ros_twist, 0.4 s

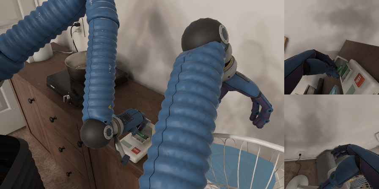R 826 -18 278, 0 0 -100, 100 0 0, 116, tips 15 -27 139, 23 111 142, 6 111 142, -11 112 137. L 593 157 83, 11 52 -85, -72 -55 -43, 9, tips 15 -31 144, 23 -56 142, 6 -54 142, -10 -50 137. Camera 592 -440 644, 3 83 -56, 100 -4 0

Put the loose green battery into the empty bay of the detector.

right_twist: {linear: {x: 0.000, y: 0.000, z: 0.000}, angular: {x: 0.00, y: 0.00, z: 0.00}}
right_gripper: {position: 0.116}
right_thumb: {thumb_x: 0.000, thumb_y: 0.000, thumb_z: 0.000}
right_index: {index_x: 0.000, index_y: 0.000, index_z: 0.000}
right_middle: {middle_x: 0.000, middle_y: 0.000, middle_z: 0.000}
right_ring: {ring_x: 0.000, ring_y: 0.000, ring_z: 0.000}
left_twist: {linear: {x: 0.003, y: 0.004, z: -0.009}, angular: {x: 0.00, y: 0.02, z: -0.04}}
left_gripper: {position: 0.000}
left_thumb: {thumb_x: 0.000, thumb_y: 0.000, thumb_z: 0.000}
left_index: {index_x: 0.000, index_y: 0.000, index_z: 0.000}
left_middle: {middle_x: 0.000, middle_y: 0.000, middle_z: 0.000}
left_ring: {ring_x: 0.000, ring_y: 0.000, ring_z: 0.000}
